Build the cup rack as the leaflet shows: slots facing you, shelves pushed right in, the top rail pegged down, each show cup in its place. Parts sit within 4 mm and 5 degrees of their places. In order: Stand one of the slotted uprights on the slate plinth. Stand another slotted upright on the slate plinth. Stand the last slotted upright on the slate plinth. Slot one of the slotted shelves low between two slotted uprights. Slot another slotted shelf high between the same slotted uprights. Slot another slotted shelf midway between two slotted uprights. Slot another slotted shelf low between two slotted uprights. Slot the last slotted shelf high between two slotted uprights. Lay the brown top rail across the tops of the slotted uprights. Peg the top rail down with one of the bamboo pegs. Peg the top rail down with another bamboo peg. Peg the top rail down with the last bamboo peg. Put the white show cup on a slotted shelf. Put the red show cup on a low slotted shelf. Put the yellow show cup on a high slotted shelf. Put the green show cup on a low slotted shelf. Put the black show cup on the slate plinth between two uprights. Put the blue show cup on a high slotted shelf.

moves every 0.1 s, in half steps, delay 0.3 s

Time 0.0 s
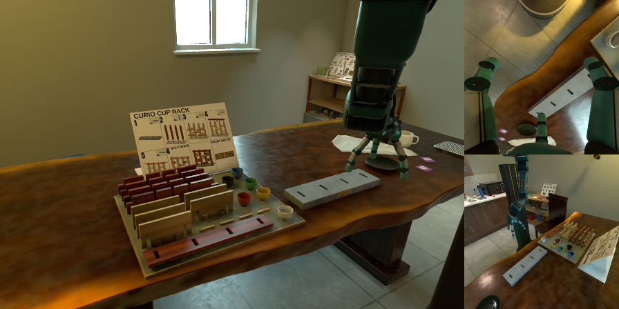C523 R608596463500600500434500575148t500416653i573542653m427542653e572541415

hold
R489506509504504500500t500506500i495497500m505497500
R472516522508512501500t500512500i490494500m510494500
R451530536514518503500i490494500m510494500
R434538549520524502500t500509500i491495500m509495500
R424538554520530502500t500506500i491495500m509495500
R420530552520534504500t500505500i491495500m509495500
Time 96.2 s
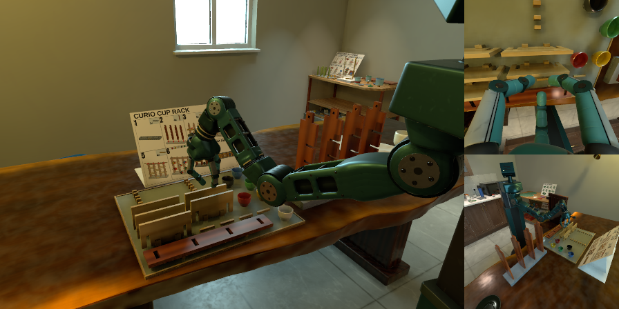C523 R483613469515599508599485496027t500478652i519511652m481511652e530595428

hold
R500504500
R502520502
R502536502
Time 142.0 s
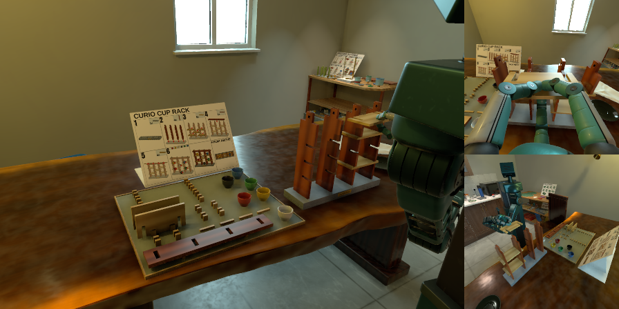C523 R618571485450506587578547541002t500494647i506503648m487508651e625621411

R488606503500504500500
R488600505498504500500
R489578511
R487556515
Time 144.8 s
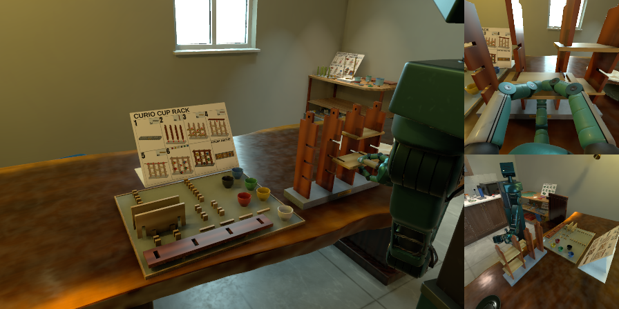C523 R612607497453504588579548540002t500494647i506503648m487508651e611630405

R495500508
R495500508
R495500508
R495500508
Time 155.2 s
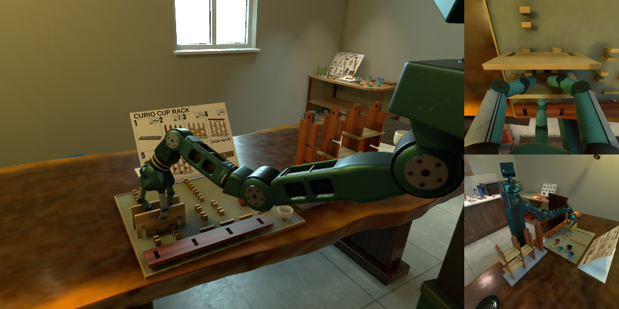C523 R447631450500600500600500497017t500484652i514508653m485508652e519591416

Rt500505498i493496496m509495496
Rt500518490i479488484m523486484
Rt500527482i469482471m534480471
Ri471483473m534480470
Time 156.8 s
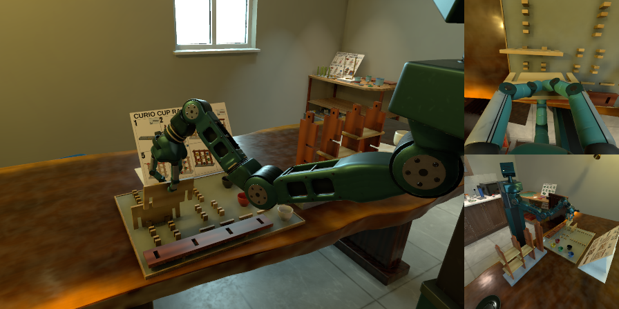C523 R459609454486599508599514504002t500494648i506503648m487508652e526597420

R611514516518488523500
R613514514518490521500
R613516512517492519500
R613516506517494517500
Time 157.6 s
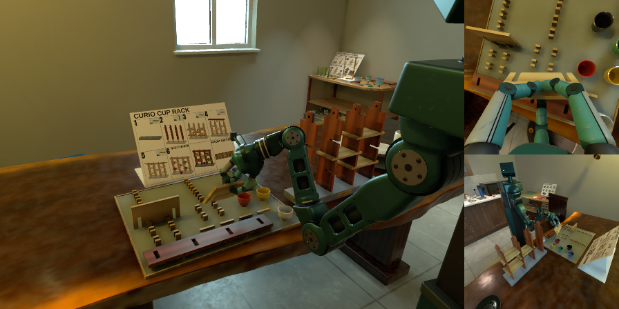C523 R505613460453583529588541526002t500494648i506503648m487508652e565627415

R609514488519504513500
R609514486519506513500
R609514486521510512500
R610512490523512514500
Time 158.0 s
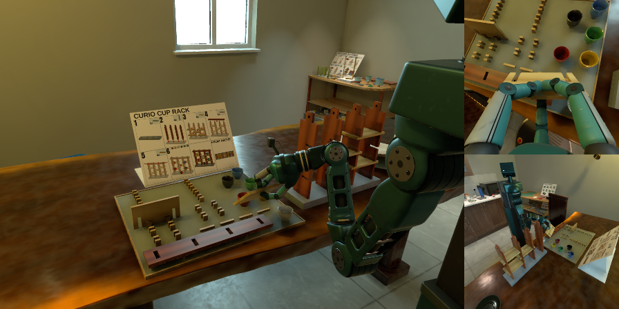C523 R529616459445573541584545531002t500494648i506503648m487508652e581635403

R608510494525516516500
R602510500525518516500
R597512507527520516500
R591512515529520514500
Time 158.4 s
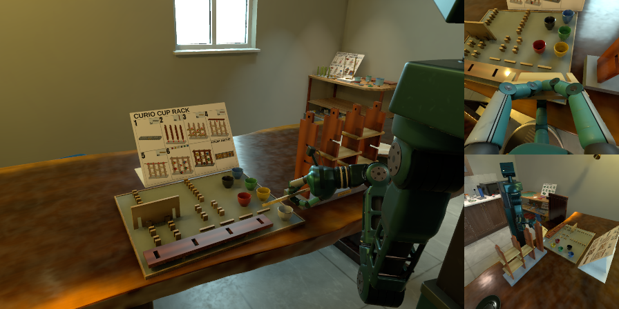C523 R552617457442558557581549532002t500494648i506503648m487508652e587639384

R588512521529518514500
R582512528531518514500
R579512536533518512500
R574514545531516510500
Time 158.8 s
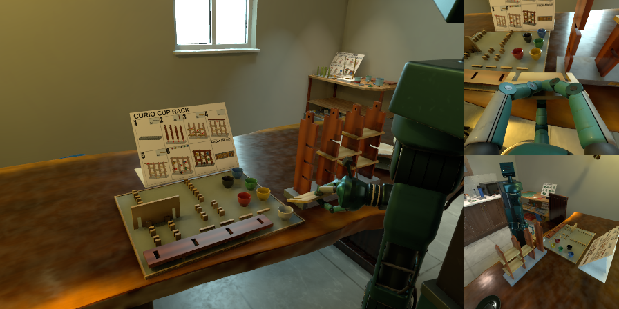C523 R572619460445538575580551532002t500494648i506503648m487508652e585639376

R566514549531514510500
R550512548527512508500
R532508546518510505500
R509504541510506503500
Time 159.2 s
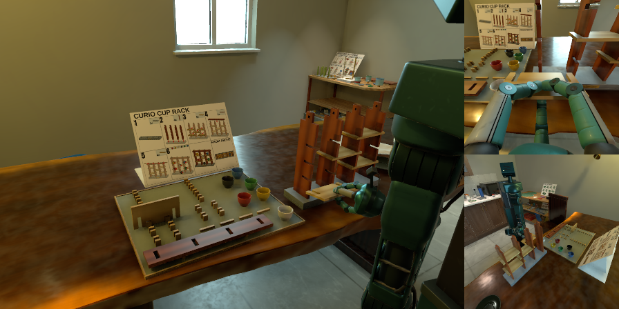C523 R588621469452514587579550536002t500494648i506503648m487508652e587639378

R493500535
R490500521
hold
R500500500
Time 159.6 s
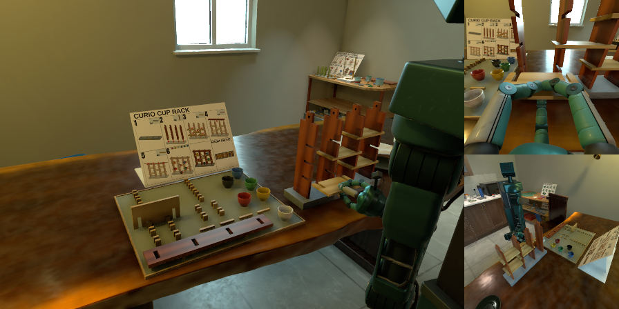C523 R591622478456504589579549537002t500494648i506503648m487508652e590639382

hold
hold
hold
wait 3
R498500502
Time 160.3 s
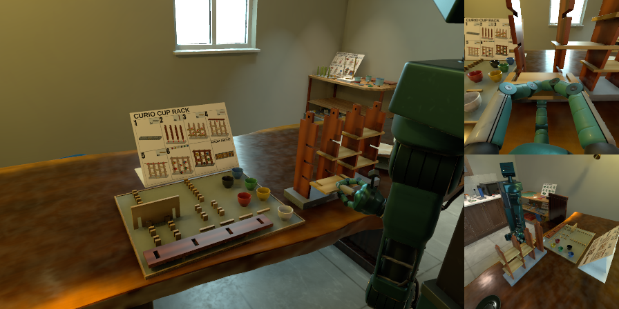C523 R590622479456505590579549536002t500494648i506503648m487508652e590639382

R496500506
R497500508502498500500
R495500510502496500500
R495502510
R495500508500498500500
R495500508
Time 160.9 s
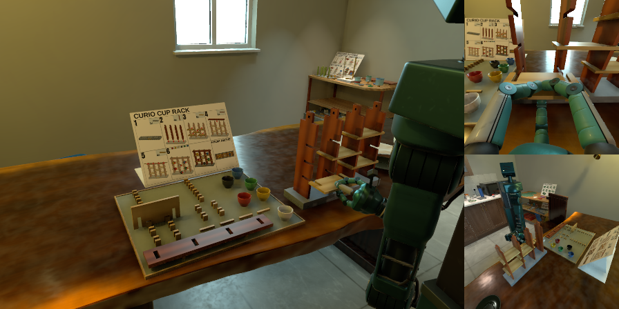C523 R590622481455504589579548538002t500494648i506503648m487508652e591639384

R495500510
R495500510
R495500508
R495500508
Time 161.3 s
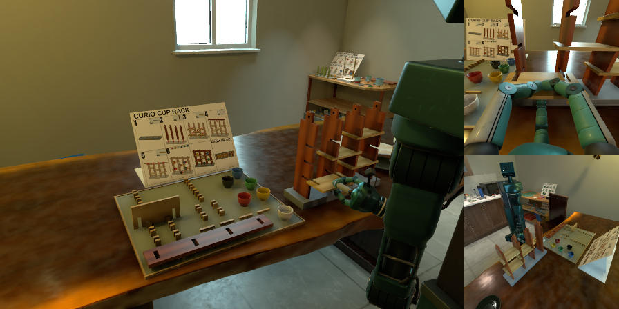C523 R588622483454504589578548539002t500494648i506503648m487508652e591639385

R495498510
R495498510
R495500508
R495500508
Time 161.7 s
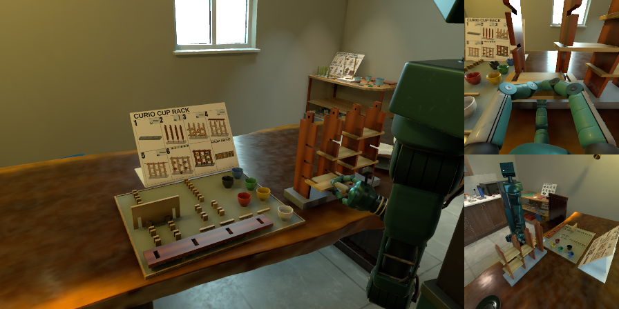C523 R587622485454504589578548539002t500494648i506503648m487508652e592638386

R495500510
R495500510
R495500510
R495500508
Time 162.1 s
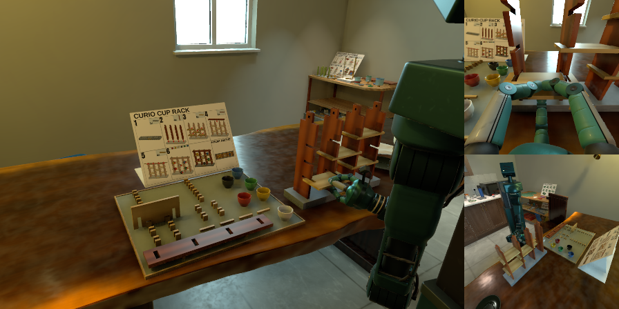C523 R586622487454504589578548539002t500494648i506503648m487508652e592638387

R495500508
R495500508
R495500510
R495500510
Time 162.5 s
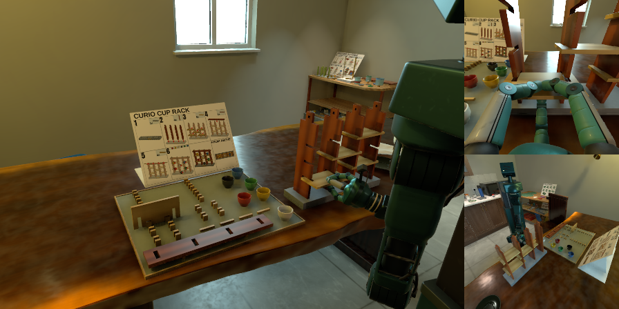C523 R585622489454504589578548539002t500494648i506503648m487508652e592638388

R495498510
R495498508
R495500508
R495500508
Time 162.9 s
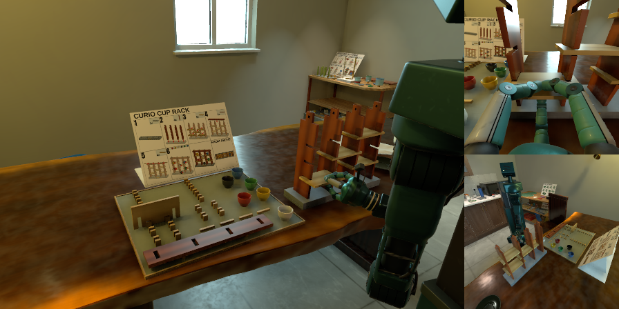C523 R584622491454504589578548539002t500494648i506503648m487508652e593638390

R495500510
R495500510
R495500510
R495500508
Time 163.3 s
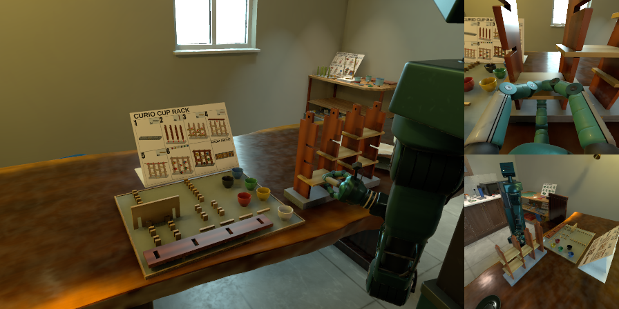C523 R583622493454504589578548539002t500494648i506503648m487508652e593638391

R495500508
R495500510
R495500510
R495500510
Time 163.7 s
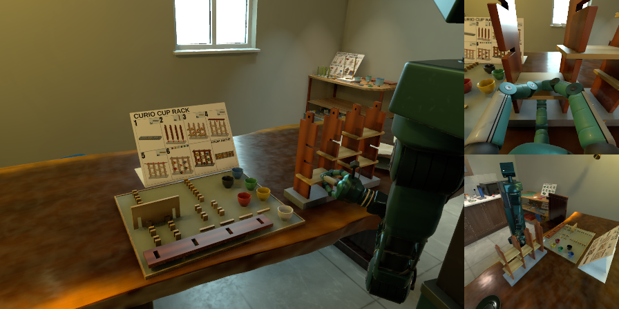C523 R582622495454504589578548539002t500494648i506503648m487508652e593637392

R495500510
R495500510
R495500508
R495500508
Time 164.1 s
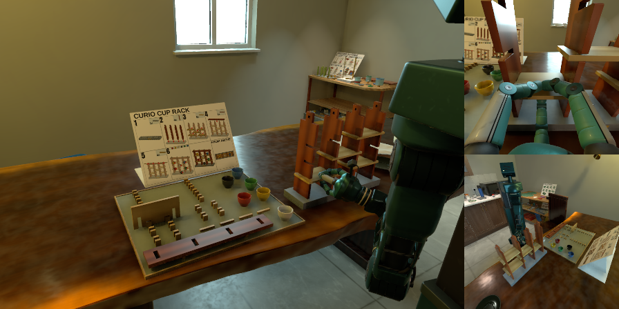C523 R580622498454504589578548539002t500494648i506503648m487508652e593637394

R493500511
R495500508
hold
hold
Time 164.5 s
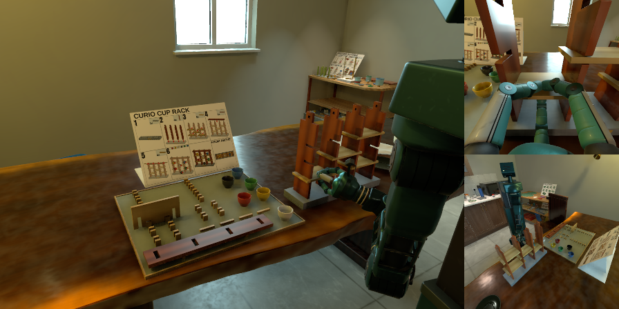C523 R579622500454504589578548539002t500494648i506503648m487508652e593637395

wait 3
Rt500517488i475486478m533481473
Rt500505496i488493491m520489486
Rt500488503i507504502m500500498
Rt500481504i516509504m491505500
Rt500480505i517510505m490506501
Ri515509504m490506502
Rt500496501i506503501m496502501
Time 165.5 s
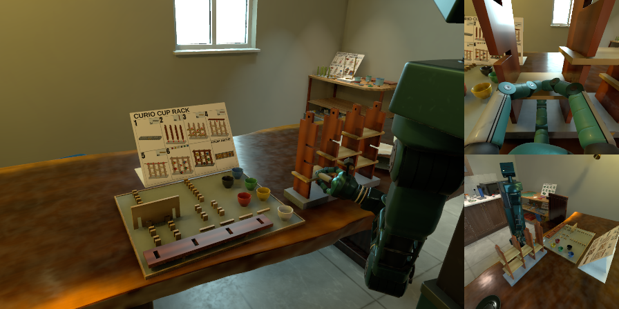C523 R579622500454504589578548539008t500489649i508504648m486508651e593637396

Rt500501500i501500500
R505500492m501499500
R514500473
R523500454
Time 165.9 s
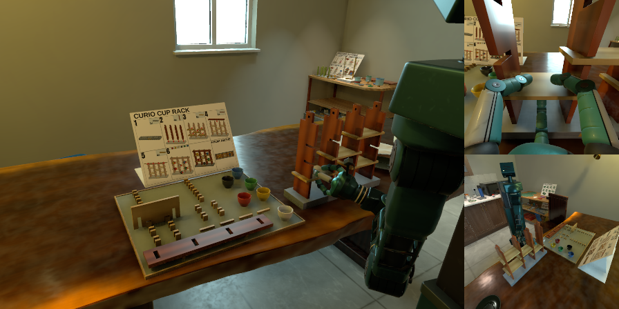C523 R579622500454504589578548539038t500473653i524514653m477514652e593637396

R526498444
R511496439496500498500t500501500m501500500
R477494436488502497500t500507498i492495497m508496497
R443492440479504494500t500502500i498499500m501499500
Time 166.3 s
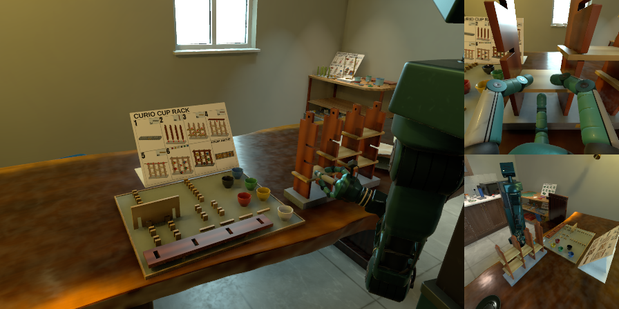C523 R582622493454504589579548539035t500475653i522513653m478513652e592638390

R420492448473500490500t500504498i495497498m505497498
R413494462469498486500t500511496i487493494m513492494
R418498480469496484500t500501500i499500500m501500500
R428502497469496482500t500504499i494497498m505497498
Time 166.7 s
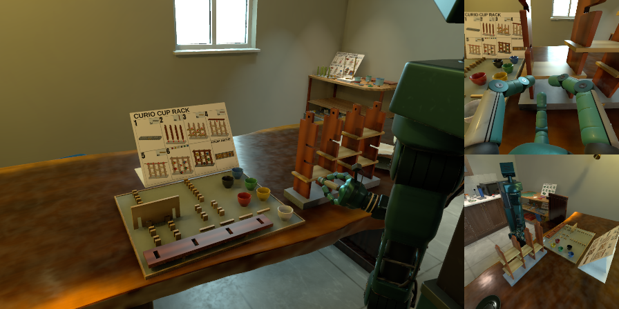C523 R576621480456516588581549532026t500478652i518511651m481511651e586639377

R435506513469496482500t500493503i508505504m492505504
R440506523467498482500t500495502
R442504534467502484500
R443500542465506487500
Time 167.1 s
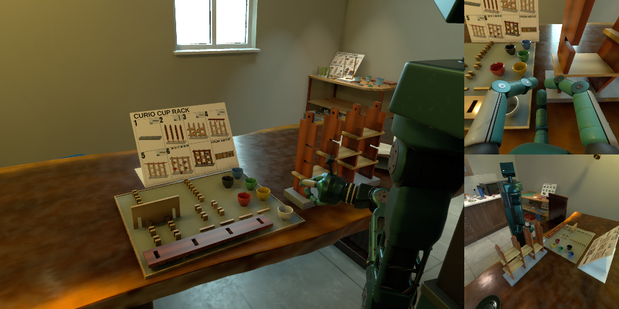C523 R559622477458541581586545522015t500483650i513507650m487508649e586639380

R443498548465510489500
R446494552465512491500
R446492552465514493500
R448490550465514495500
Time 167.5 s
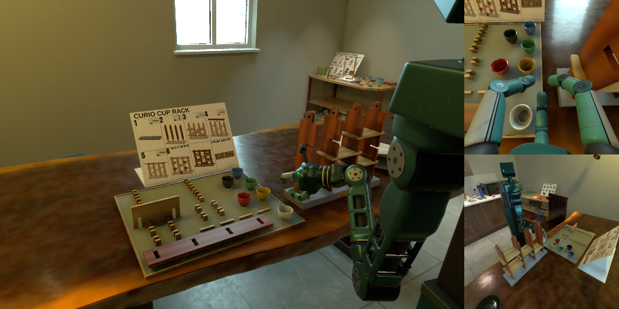C523 R546623484466565568592539508028t500478653i519511652m481511652e583636400

R448486550466514497500
R451486548468516496500
R453486544467516494500
R453486540467516494500
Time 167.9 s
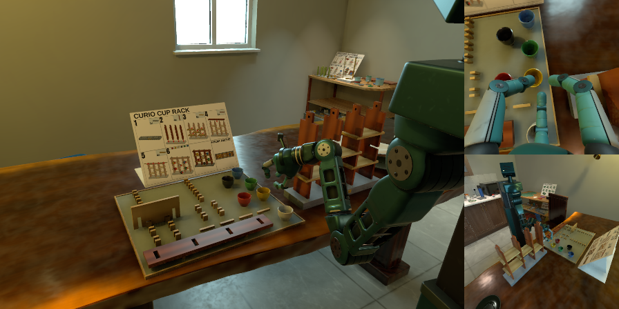C523 R535622495476582552593534489028t500478653i519511652m481511652e574626421

R453484536467514494500
R452484532467514492500
R452482528469516490500
R451480522471516490500
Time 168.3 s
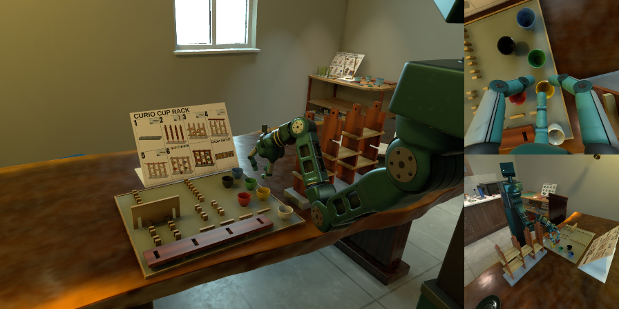C523 R525619504485594532592525470028t500478653i519511652m481511652e565612436

R451480516473516488500
R457482509479514490500
R466486505487508493500
R480490502492504495500
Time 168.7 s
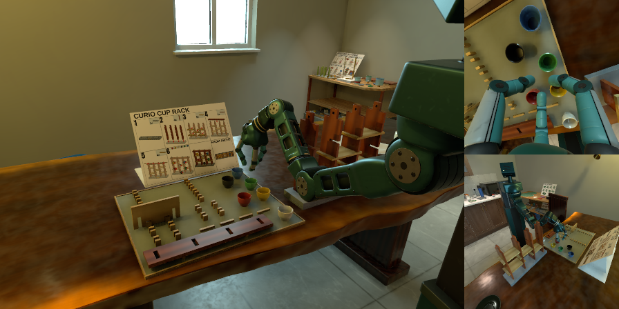C523 R515616509494599510589510456028t500478653i519511652m481511652e555594446

hold
R500500500500502500500
hold
R500500502
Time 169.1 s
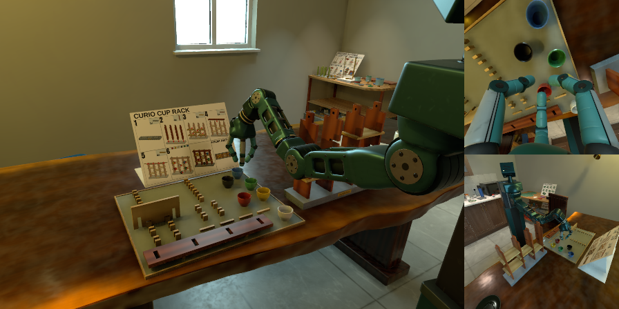C523 R509613509500600500587499450028t500478653i519511652m481511652e550585448

hold
hold
B500500503
B502500513
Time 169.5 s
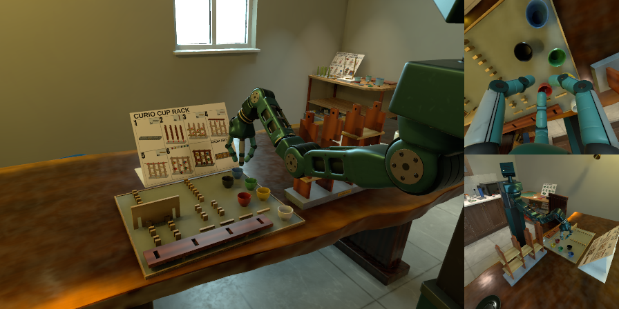C523 R509613510500600500586500450028t500478653i519511652m481511652e550585448

B504500527
R496500498 B506500542
B507500554
B509501563
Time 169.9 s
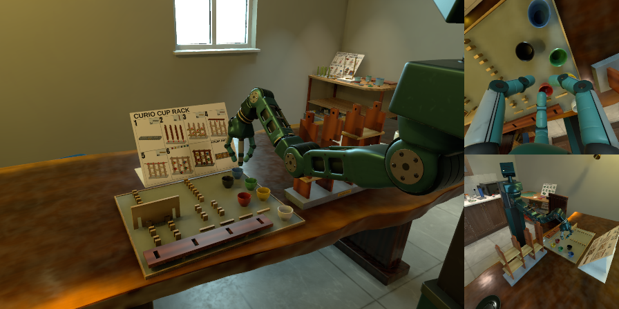C523 R505613508500600500588500452028t500478653i519511652m481511652e546585447

R498500498 B510501569
B510501572
B510501571
B509501567
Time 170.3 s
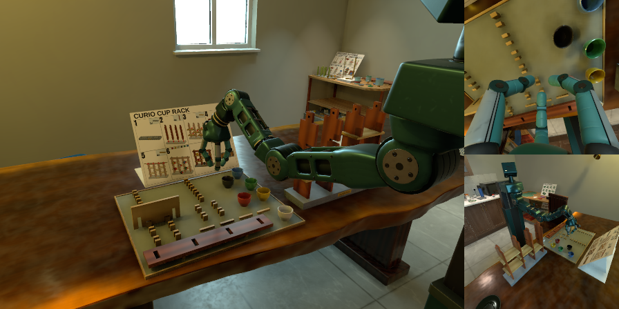C523 R479613494500600500595500467028t500478653i519511652m481511652e529585441

B508501560
B507500549
B505500537
R502500502 B503500523
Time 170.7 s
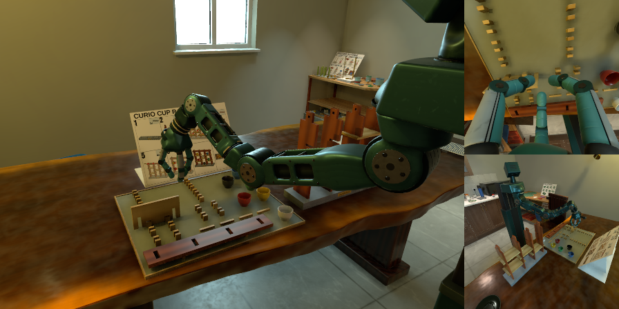C523 R452613472500600500599500488028t500478653i519511652m481511652e512585431

R504500502
R504498504
hold
hold
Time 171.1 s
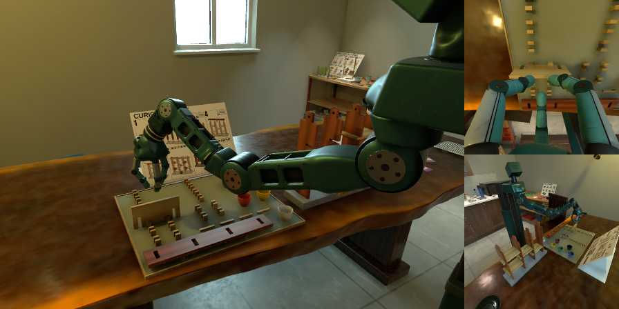C523 R441613461500600500600500497028t500478653i519511652m481511652e506586426

hold
hold
hold
hold
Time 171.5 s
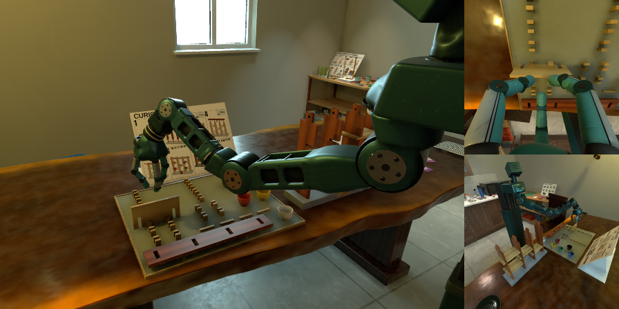C523 R441613461500600500600500497028t500478653i519511652m481511652e507585427

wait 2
R500504500
R500518500
R500536498
R500550498
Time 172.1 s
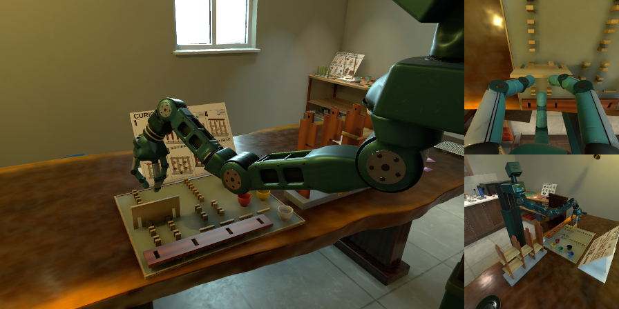C523 R441613461500600500600500497028t500478653i519511652m481511652e507586426

R500554498
R500546498
R500536498
R500530500
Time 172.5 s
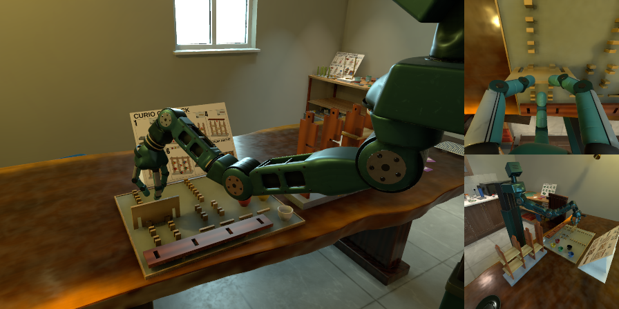C523 R441623461500600500600500497028t500478653i519511652m481511652e508590425

R502528500
R500516500
hold
hold
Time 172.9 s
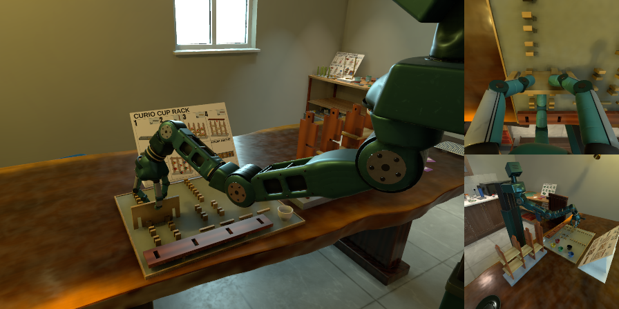C523 R441630461500600500600500497028t500478653i519511652m481511652e510594424

Rt500503500i498499500m502499500
Rt500509500i493496500m507496500
Rt500511500i490494500m510494500
Rt500504498i495497498m505497498
Rt500514493i482490490m518490490
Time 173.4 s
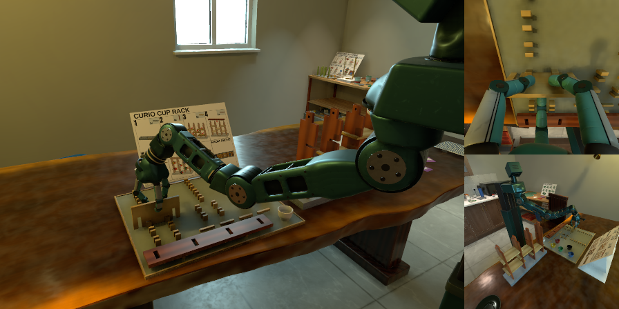C523 R441630461500600500600500497023t500481653i518510652m482510652e510594424

Rt500523485i473484478m529483477
R502498500t500528482i468482473m534480470
R500484500t500522485i473485477m536479468
R500468500t500521485i472484475m535480470
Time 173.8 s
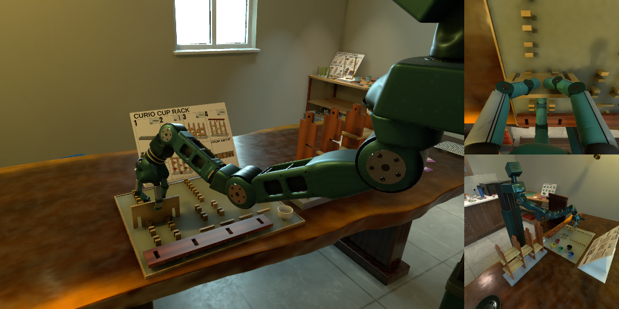C523 R441631461500600500600500497004t500492649i507504649m487508652e510594424

R500456500
R500448500
R500438500
R500432500
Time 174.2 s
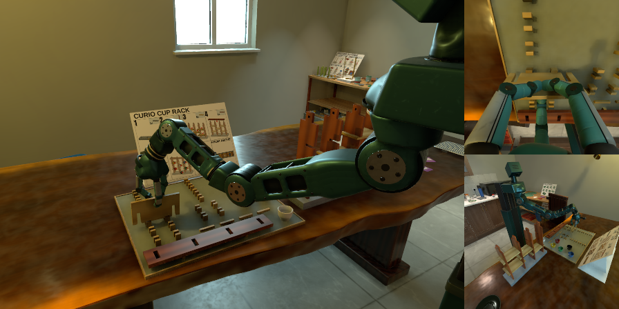C523 R441625461500600500600500497002t500494648i506503648m487508651e509592425

R500442500
R500458500
R500478500
hold
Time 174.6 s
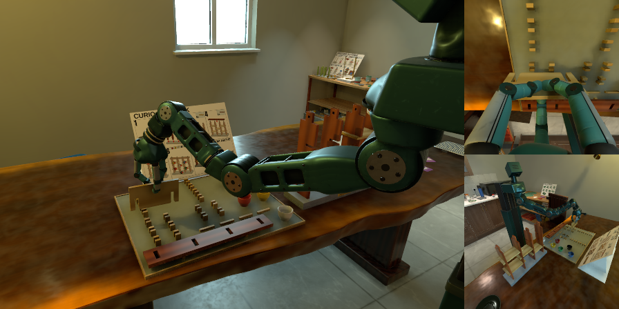C523 R441612461500600500600500497002t500494648i506503648m487508651e507585426

hold
R500498500
R500490500e500490502
R500478500e500478502
R500464500e500464502
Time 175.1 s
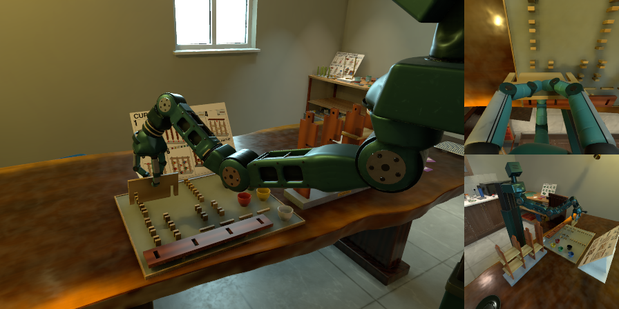C523 R441609461500600500600500497002t500494648i506503648m487508651e506584427

R502452500e500456502
R500446500e498450502
R500452500e498454502
R500458500e500458500
